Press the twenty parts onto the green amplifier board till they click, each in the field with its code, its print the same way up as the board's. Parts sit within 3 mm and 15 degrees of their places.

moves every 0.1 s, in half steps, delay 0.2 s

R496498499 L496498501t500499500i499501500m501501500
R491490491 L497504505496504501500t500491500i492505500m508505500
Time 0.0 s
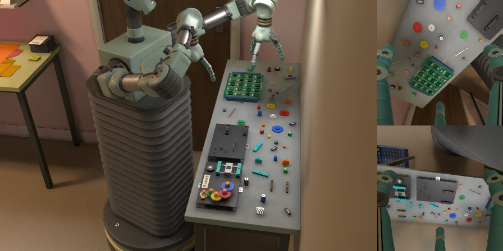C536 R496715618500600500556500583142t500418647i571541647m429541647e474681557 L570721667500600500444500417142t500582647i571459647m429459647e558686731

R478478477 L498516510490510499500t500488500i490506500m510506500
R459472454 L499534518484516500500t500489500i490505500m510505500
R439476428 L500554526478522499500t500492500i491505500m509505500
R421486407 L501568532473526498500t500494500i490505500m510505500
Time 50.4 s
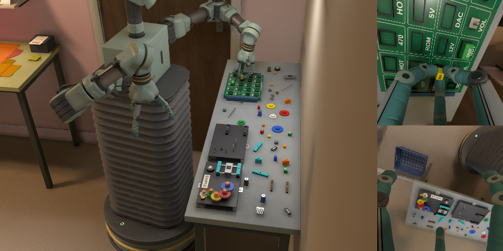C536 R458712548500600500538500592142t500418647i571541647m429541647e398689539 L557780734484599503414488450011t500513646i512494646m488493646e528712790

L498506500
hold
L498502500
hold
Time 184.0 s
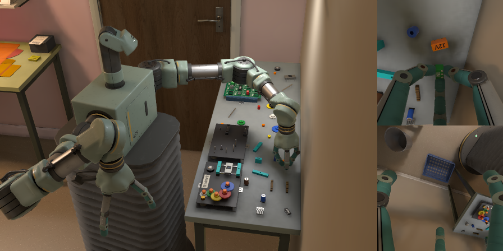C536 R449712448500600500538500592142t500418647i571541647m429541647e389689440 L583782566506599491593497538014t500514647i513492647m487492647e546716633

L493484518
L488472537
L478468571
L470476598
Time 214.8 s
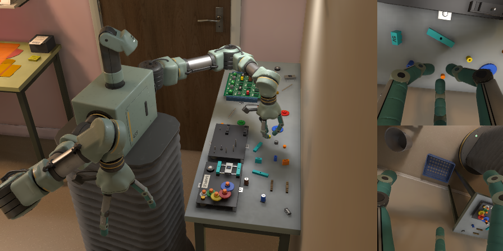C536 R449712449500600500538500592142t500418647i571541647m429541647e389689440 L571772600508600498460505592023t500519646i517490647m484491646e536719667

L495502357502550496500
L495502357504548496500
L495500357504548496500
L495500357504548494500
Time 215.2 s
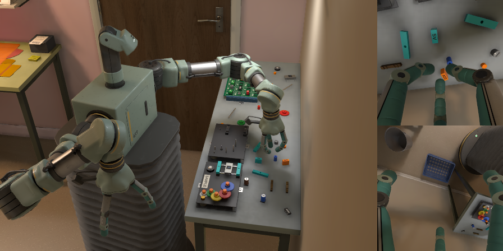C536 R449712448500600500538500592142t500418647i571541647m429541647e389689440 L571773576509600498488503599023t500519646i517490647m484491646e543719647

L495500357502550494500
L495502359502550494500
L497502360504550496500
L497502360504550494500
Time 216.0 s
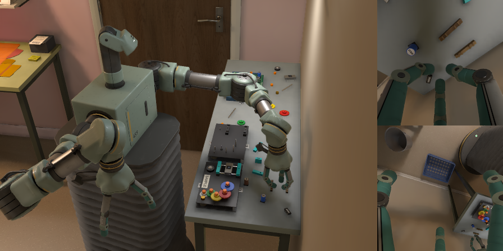C536 R449712448500600500538500592142t500418647i571541647m429541647e389689440 L570774528512599497543497590023t500519646i517490647m484491646e543715601

L522526439502528496500
L524532469500520496500
L519524491500512498500
L510512501
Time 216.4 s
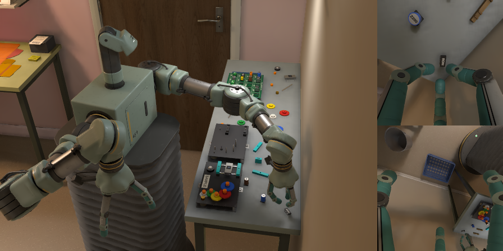C536 R449712448500600500538500592142t500418647i571541647m429541647e389689440 L573777513513599497560494580023t500519646i517490647m484491646e535716580

hold
hold
hold
hold
hold
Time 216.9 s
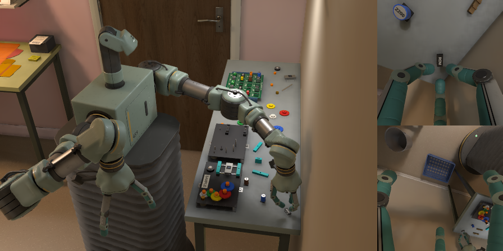C536 R449712448500600500538500592142t500418647i571541647m429541647e389689440 L575780512513599497563494578023t500519646i517490647m484491646e532718576

L498498506
L498498508
hold
hold
hold
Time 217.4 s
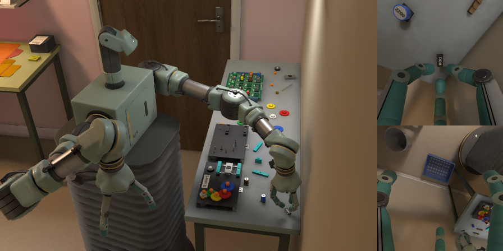C536 R449712448500600500538500592142t500418647i571541647m429541647e389689440 L575780512513599497563494578023t500519646i517490647m484491646e533718576

L500502508500504496500t500496500i496502500m503502500
L499508512500506494500t500495500i495503500m504502500
L499512514500508494500m504502500
L497512512500506494500t500495500i495503500m504502500
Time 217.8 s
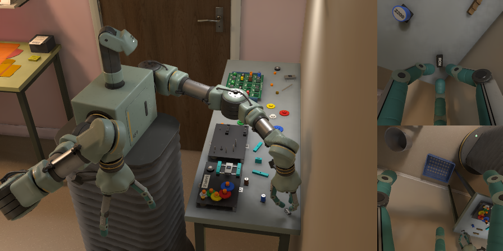C536 R449712448500600500538500592142t500418647i571541647m429541647e389689440 L575781513515599497564493577018t500517647i514492647m485492647e534718578

L498510508t500495500i495503500m504502500
L500508506t500495500i495503500m504502500
L502508504t500495500i495503499m504503500
L502508502t500495500i495503499m504503500
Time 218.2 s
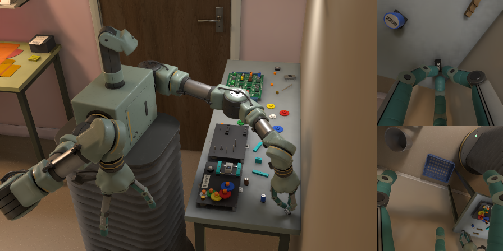C536 R449712448500600500538500592142t500418647i571541647m429541647e389689440 L575783514517598497566491575006t500511647i509495647m490494647e535719580

L502510502t500495500m505503500
L502510502m505503500
L504510502t500496498i494504497m506503497
L502508504t500495497i493504496m506504496
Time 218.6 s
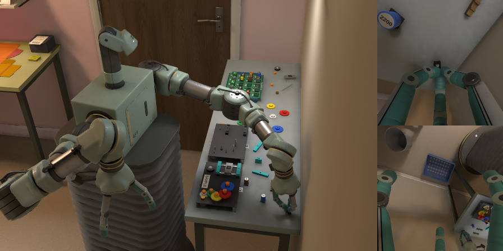C536 R449712448500600500538500592142t500418647i571541647m429541647e389689440 L576785514517598497566491575000t500508647i507496648m492496648e534720579

L490504505t500494497i493505496m506503496
L478502507i493504497
L467500510m506503497
L465500512
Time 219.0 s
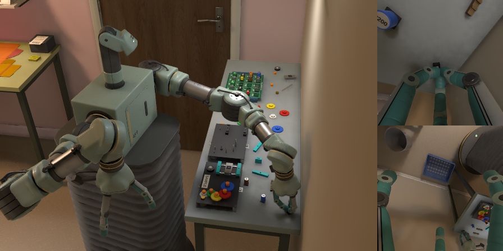C536 R449712448500600500538500592142t500418647i571541647m429541647e389689440 L576786514517598497566491575000t500507647i506496647m493496647e534721579

L463500512t500495498
L465500512
L473494508i495503497
L484484507t500496497m506503497
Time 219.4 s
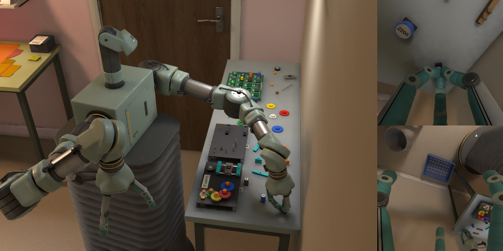C536 R449712448500600500538500592142t500418647i571541647m429541647e389689440 L570786515518598496566491575000t500507648i505497647m493496648e536721583

L494472504t500500498i499500498m502501498
L498464504t500508499i506496499m495497499
L498470502t500513499i511493499m490494499
L498480504t500512500i511493500m490494500
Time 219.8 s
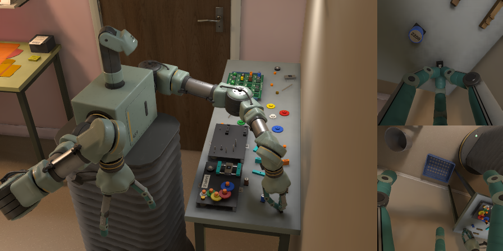C536 R449712448500600500538500592142t500418647i571541647m429541647e389689440 L568783515517598497566491575002t500509646i507496647m492496647e537719585

Lt500507500
Li504498500
Lm499499500
Lt500499500i500501500
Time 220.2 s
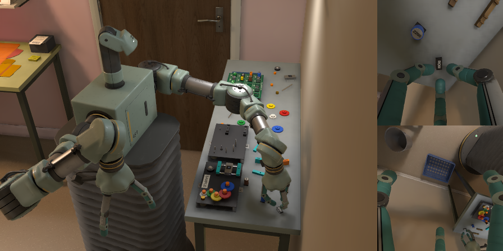C536 R449712448500600500538500592142t500418647i571541647m429541647e389689440 L568781516517598497566491575024t500521646i517489647m483491647e538718585

L500494502502500504500t500500501i501500500
L500488502501498510500
L500484498503498518500t500501500
L498484494505496524500
L496492492505496524500
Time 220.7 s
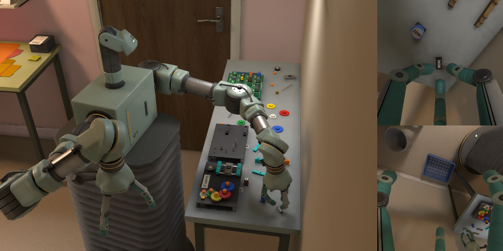C536 R449712448500600500538500592142t500418647i571541647m429541647e389689440 L568780515514599497566493575025t500521647i518489646m483490647e537717584

L494502496503496518500
L496508500501498512500
hold
hold
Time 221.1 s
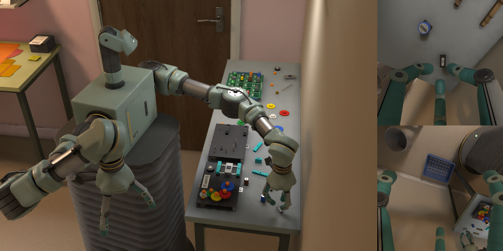C536 R449712448500600500538500592142t500418647i571541647m429541647e389689440 L568780514502600500564499576026t500521646i518489646m483490647e533716577

hold
hold
hold
L504516504
L508532506500502500500
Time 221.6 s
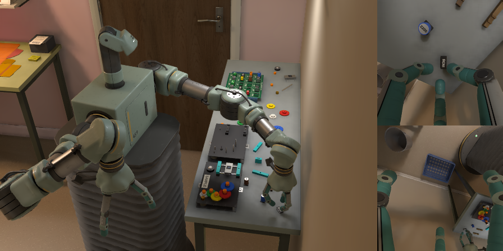C536 R449712448500600500538500592142t500418647i571541647m429541647e389689440 L568781514500600500564500577026t500521646i518489646m483490647e532717575

L508540506
L504534506
L500524504
L498518506
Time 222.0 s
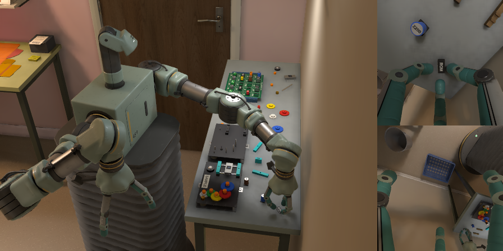C536 R449712448500600500538500592142t500418647i571541647m429541647e389689440 L569786514499600500565500576026t500521646i518489646m483490647e531720573

hold
L498504506
hold
Lt500496500i497502500m503502500
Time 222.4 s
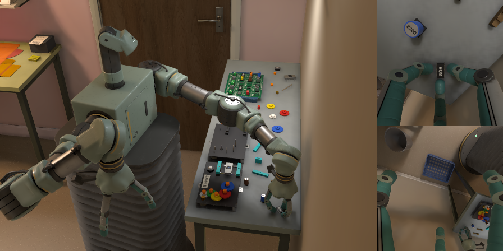C536 R449712448500600500538500592142t500418647i571541647m429541647e389689440 L569789514500600500565500576026t500521646i518489646m483490646e530722572

Lt500495500i496502500m504503500
hold
Lt500495500i496503500m504503500
Lt500495500i496503500m504502500
Lt500495500m504502500
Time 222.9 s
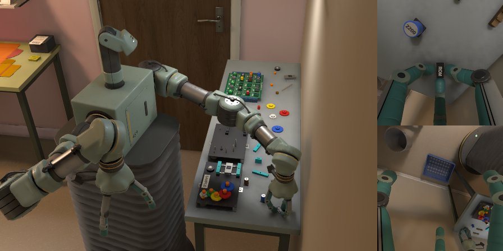C536 R449712448500600500538500592142t500418647i571541647m429541647e389689440 L569789514500600500565500576018t500517646i515491646m486492646e530722572

Lt500499499i498502499m502501499
Lt500496497i494504496m506504496
L496500504t500495497i493505496m507504496
L496490506i493504496
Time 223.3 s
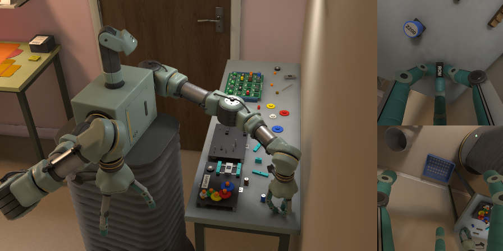C536 R449712448500600500538500592142t500418647i571541647m429541647e389689440 L569789514500600500565500576014t500515647i514492647m488493647e530722572

L496480504i494503497m506503497
L496466504t500496498i495503498m504502498
L496460504i496502498m503502498
L496468506
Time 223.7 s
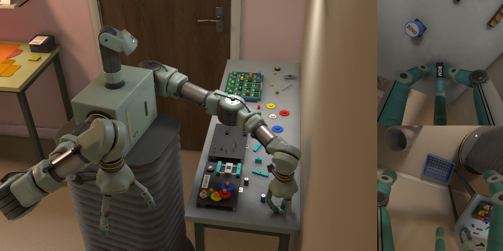C536 R449712448500600500538500592142t500418647i571541647m429541647e389689440 L569787514500600500565500576013t500514646i513492646m488493646e530722573

Lt500497499i496503498
Lm504502498
hold
hold
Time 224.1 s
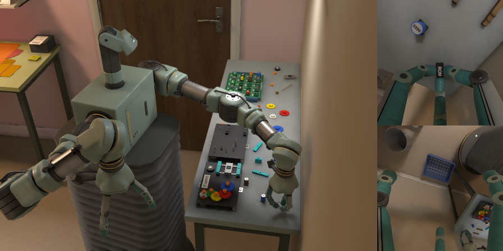C536 R449712448500600500538500592142t500418647i571541647m429541647e389689440 L569783514500600500565500576013t500514646i513492646m488493646e531719573

L497482522500502500500
L495470542498504500500
L497468578498506500500
L495478608498508500500
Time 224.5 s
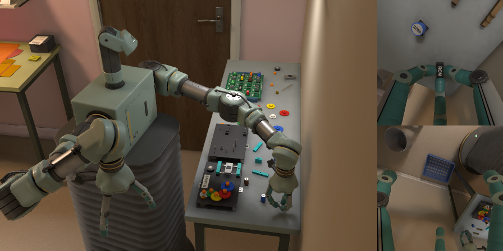C536 R449712448500600500538500592142t500418647i571541647m429541647e389689440 L569782515500600500565500576013t500515646i513492646m488493646e531718574

L496486630500510500500
L493490640500510500500t500496498
L493492644500512502500t500495498i495504497m505503498
L493494644500512502500i494504497
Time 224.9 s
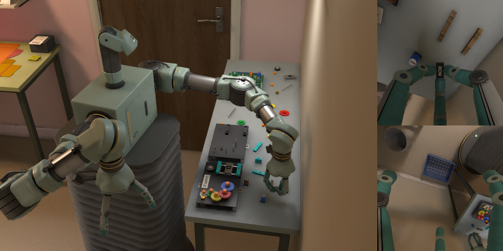C536 R449712449500600500538500592142t500418647i571541647m429541647e389689440 L569779535501600500569500572013t500515646i513492646m488493646e543715601

L493494644500512502500
L493494644500510502500e504502636
L495494646500510502500t500497498i496503498m503502498e494504636
L495494646500510502500
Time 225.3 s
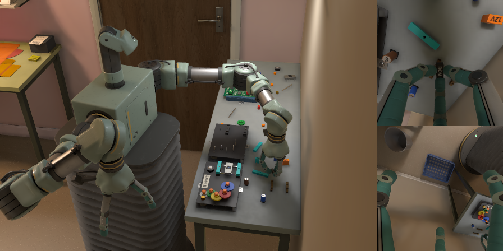C536 R449712448500600500538500592142t500418647i571541647m429541647e389689440 L568778555500600499573500568013t500514646i513492646m488493646e546715620

L497494644500510500500
L495494644500510500500
L495496644500512500500
L495494644500512502500
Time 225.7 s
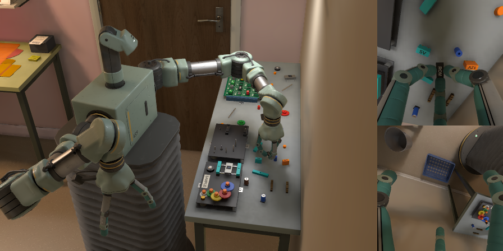C536 R449712449500600500538500592142t500418647i571541647m429541647e389689440 L568777579500600499577501564013t500515646i513492646m488493646e545715643

L495494644500512502500
L495494644500510502500
L495494644500510500500
L495494642500510500500
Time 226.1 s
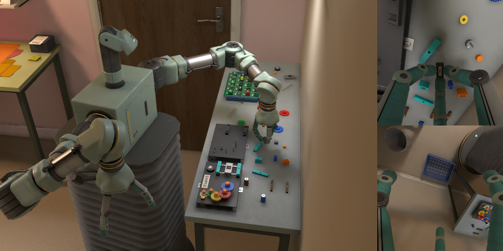C536 R449712449500600500538500592142t500418647i571541647m429541647e389689440 L567777602499600498581501558013t500515646i513492646m488493646e538714664

L495494642500510500500
L495494642500510500500
L495494644500510500500
L495494644498510500500
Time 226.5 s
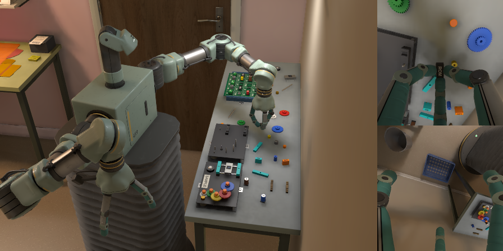C536 R449712449500600500538500592142t500418647i571541647m429541647e389689440 L567776628499600498585502553013t500515646i513492646m488493646e524713685

L495494642498510500500
L495494642500512500500
L495494642500512500500
L495494642500512500500
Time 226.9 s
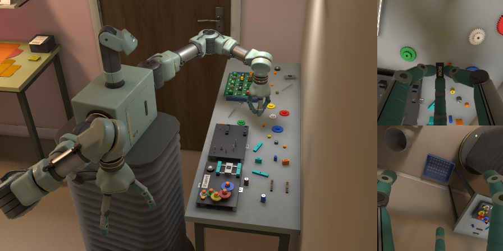C536 R449712449500600500538500592142t500418647i571541647m429541647e389689440 L566776649499600497587502549013t500515646i513492646m488493646e514713694

L495494642500510500500
L495494642500510500500
L495494644500510500500
L495494644500510500500
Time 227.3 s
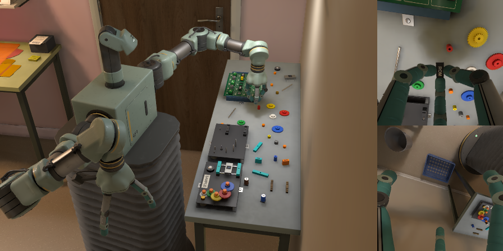C536 R449712449500600500538500592142t500418647i571541647m429541647e389689440 L566775675499600496591503542013t500515646i513492646m488493646e501713703

L495494642500512500500
L495494640502512498500
L494496636502512498500
L494498628500510498500
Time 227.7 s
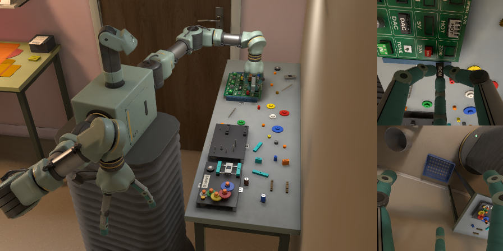C536 R449712449500600500538500592142t500418647i571541647m429541647e389689440 L566774698498600496593503537013t500515646i513492646m488493646e496713706

L494512606500508500500
L495524580500508500500t500496499i496504498m504502499
L497536546t500497499m503501499
L499536522
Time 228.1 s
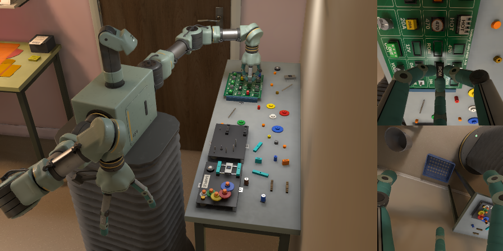C536 R449712449500600500538500592142t500418647i571541647m429541647e389689440 L565775716498600495595503533013t500515646i513492646m488493646e496713706

L498526506
L498512500m503502499
hold
hold
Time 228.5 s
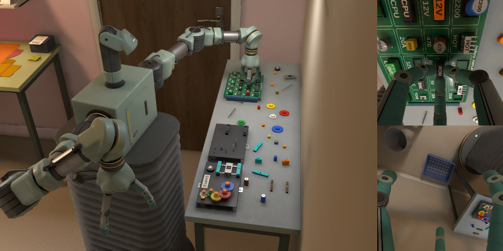C536 R449712449500600500538500592142t500418647i571541647m429541647e389689440 L565781720498600496595503531013t500515646i513493646m488493646e498714705

hold
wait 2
L498496496
hold
L498496496
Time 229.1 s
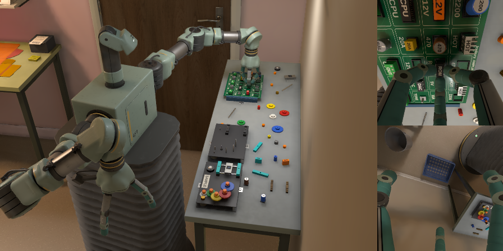C536 R449712449500600500538500592142t500418647i571541647m429541647e389689440 L565782720498600496595503531013t500515646i513493646m488493646e498714705

hold
hold
L498502498502498500500
L496506498502496500500
L496508498502496500500
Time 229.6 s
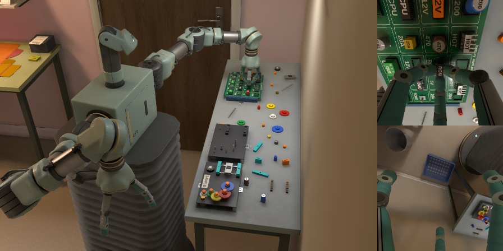C536 R449712449500600500538500592142t500418647i571541647m429541647e389689440 L565781719498600496595503531013t500515646i513493646m488493646e498714705

L496504500502496500500
L498502500
L498502500
hold
